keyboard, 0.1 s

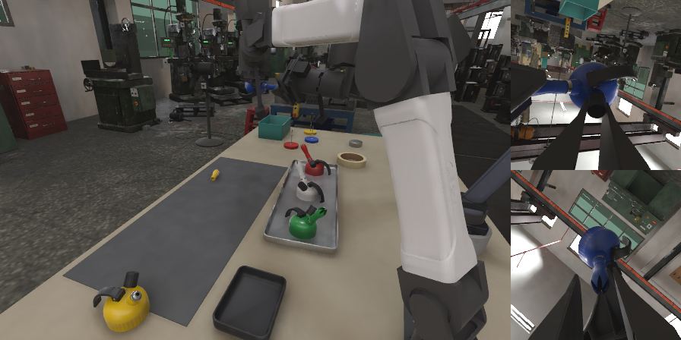R 64 95 726, -77 -4 64, -46 73 -50, 36. L -1 82 731, 1 26 97, -100 -2 1, 18. Camera 363, 0 43 90, 100 -1 0

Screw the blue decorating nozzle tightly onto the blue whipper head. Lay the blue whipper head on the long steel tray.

R> a1 i9 l7 L> x10
